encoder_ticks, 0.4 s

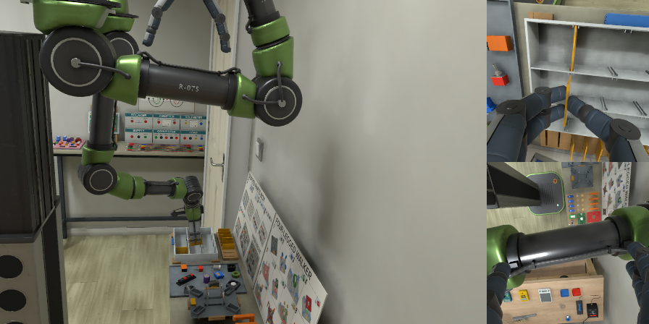R joints -4 76 129 -3 115 2, 274 -202 1619, 0 0 -100, 100 0 0, 126, tips 0 -75 146, 12 74 147, -12 74 147. L joints 24 -15 94 -32 -63 -101, 357 378 872, 11 -11 -99, 1 99 -11, 0, tips 0 6 144, 12 -7 146, -12 -7 146. Torso joints 829. Base. Camera 235 -981 1625, 20 93 -30, 98 -18 8
2003,2912,3519,2016,3355,2069,126,0,-75,146,12,74,147,-12,74,147,2322,1882,3122,1687,1333,893,0,0,6,144,12,-7,146,-12,-7,146,829,0,0,2048

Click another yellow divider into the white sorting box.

2003,2912,3519,2016,3355,2069,126,0,-75,146,12,74,147,-12,74,147,2322,1880,3111,1678,1345,900,0,0,-16,132,12,10,137,-12,11,136,829,0,0,2048
